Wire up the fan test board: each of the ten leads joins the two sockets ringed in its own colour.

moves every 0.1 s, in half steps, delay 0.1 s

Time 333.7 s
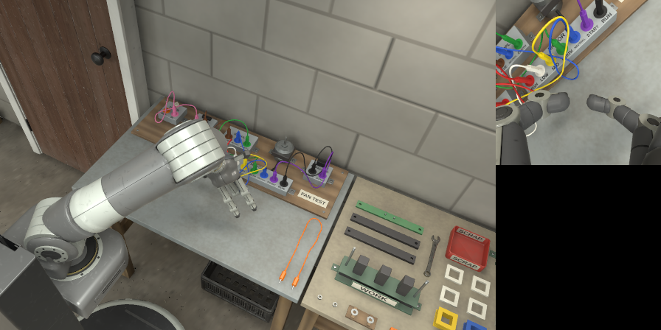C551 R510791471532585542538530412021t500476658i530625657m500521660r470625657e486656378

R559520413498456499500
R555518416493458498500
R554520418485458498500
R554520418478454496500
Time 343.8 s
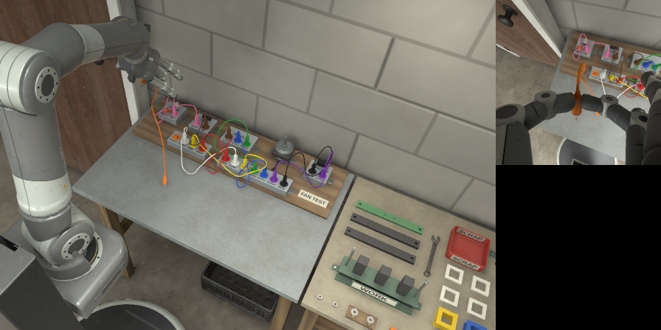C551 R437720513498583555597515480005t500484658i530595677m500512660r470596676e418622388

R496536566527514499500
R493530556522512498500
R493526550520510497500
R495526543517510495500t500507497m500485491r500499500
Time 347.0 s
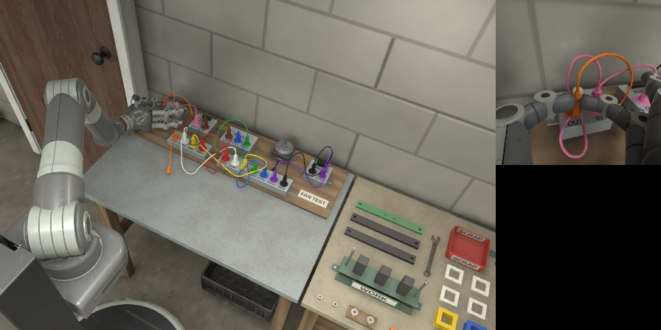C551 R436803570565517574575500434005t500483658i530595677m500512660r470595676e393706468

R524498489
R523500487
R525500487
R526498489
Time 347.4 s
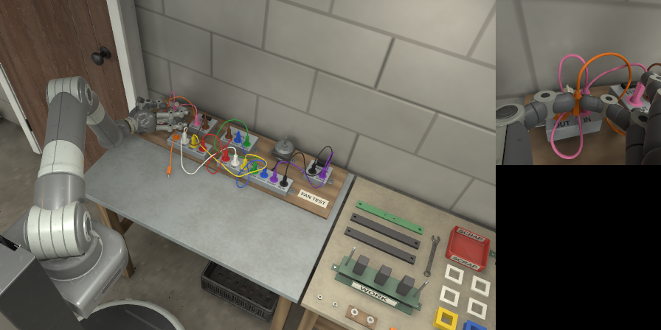C551 R441804567565517574575500434005t500483658i530595677m500512660r470595676e395705468

R524500489
R520500490
R513498494
R506496498
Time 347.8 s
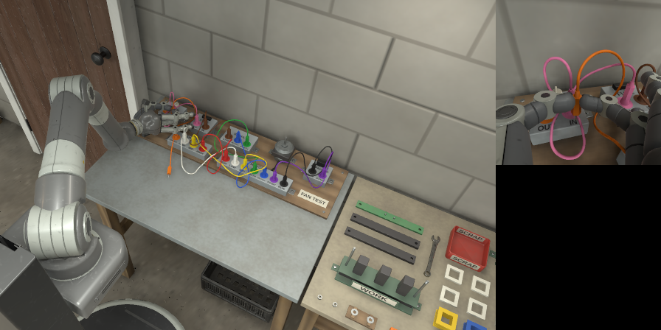C551 R446803565565517574575500434005t500483658i530595677m500512660r470595676e397704468

R498486501
R494474502
R488468508
R481470514
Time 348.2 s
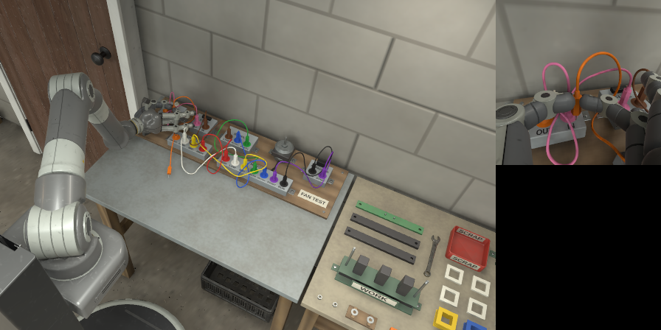C551 R446800565565517574575500434005t500483658i530595677m500512660r470595676e397701468

R474478524
R470488533
R474500534
R481506530
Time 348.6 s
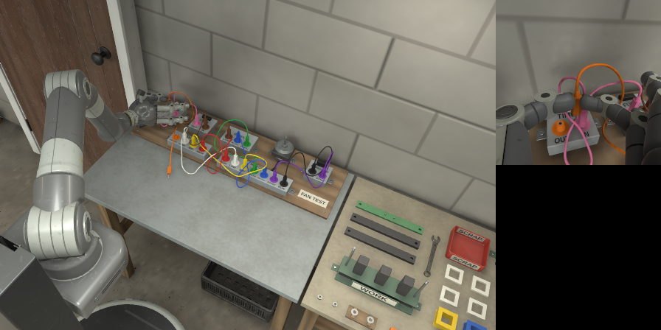C551 R441796570565517574575500434005t500483658i530595677m500512660r470595676e395699467

R491512519
R499518511
R501516504
R500514500
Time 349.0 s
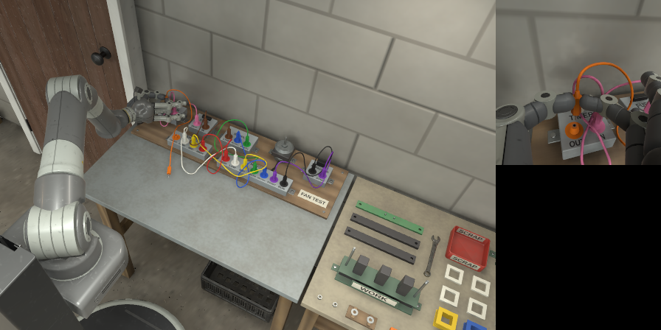C551 R438798575565517574575500434005t500483658i530595677m500512660r470595676e395704468

hold
hold
hold
hold
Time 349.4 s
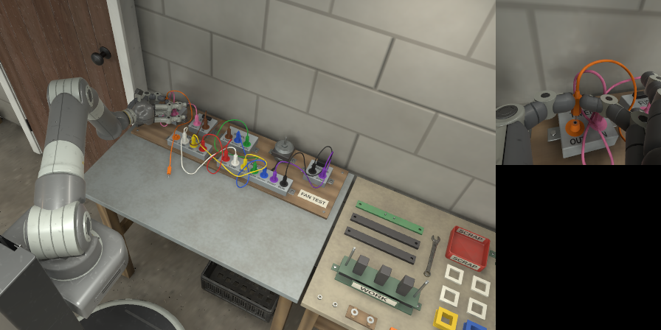C551 R438800575565517574575500434005t500483658i530595677m500512660r470595676e395706468

R501506502
R501510502
R502512499
R502510499
R500506500
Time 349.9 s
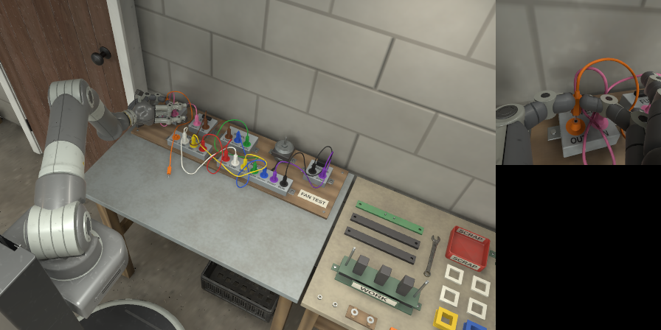C551 R438802575565517574575500434005t500483658i530595677m500512660r470595676e395708469

R499504498
R494504493
R490502488
R491502490
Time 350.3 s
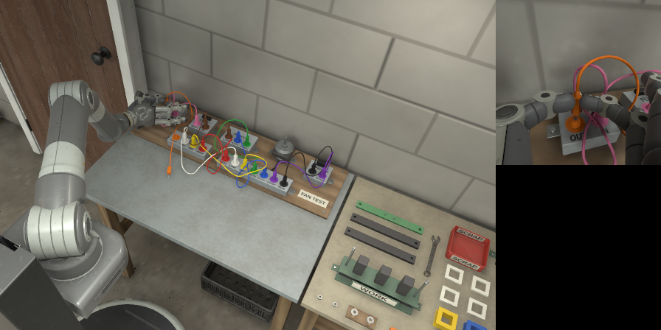C551 R438803574565517574575500434005t500483658i530595677m500512660r470595676e395708469

hold
hold
hold
Rt500514491i500502499m500479485r500502499
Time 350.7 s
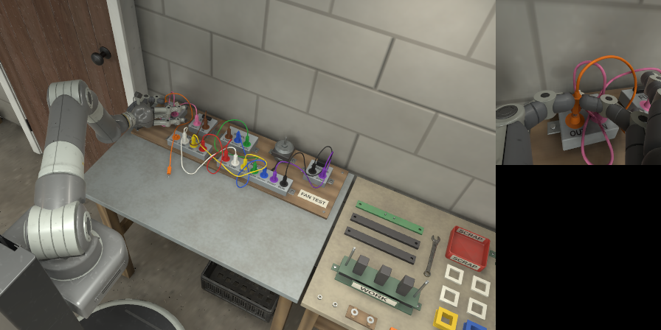C551 R437803573565517574575500434005t500483659i530595677m500511660r470595676e394708468

R495504497t500519488m500472479
R495506497t500519487i500501499m500472478r500501500
R495508497498500501500t500520487m500470478
R497510497i500499500m500470477r500499501
R497510497
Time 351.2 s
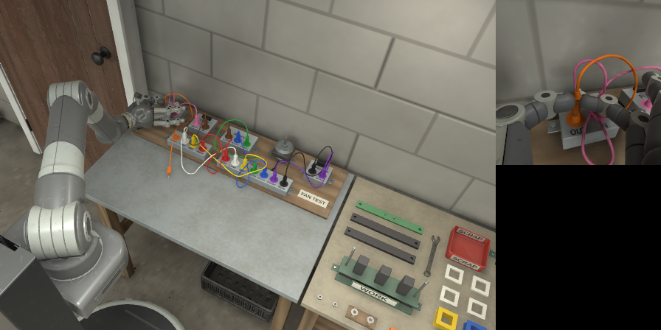C551 R437804574565517574575500434005t500484659i530596676m500512660r470596676e394709468

R497512497
R495514497
R495516495
R496518495
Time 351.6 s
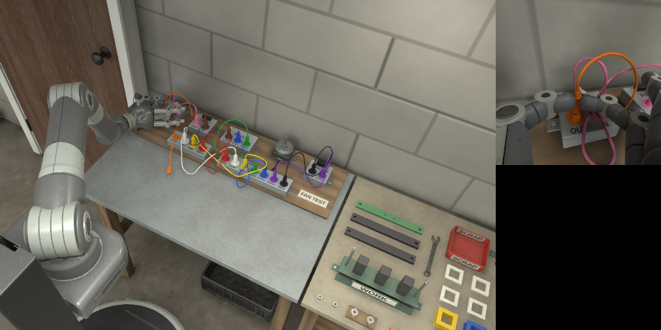C551 R437805574565517574575500434005t500484659i530595676m500512660r470595676e394710469

R497520497
R497518497
R496520495
R496518495
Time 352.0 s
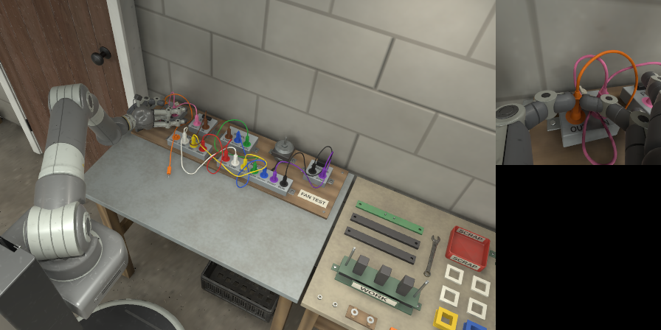C551 R437805574565516574575500434005t500484659i530595676m500512660r470595676e394712469

R496514495t500520486i500499500m500470478r500499500
R496510495
R496508495
hold
hold
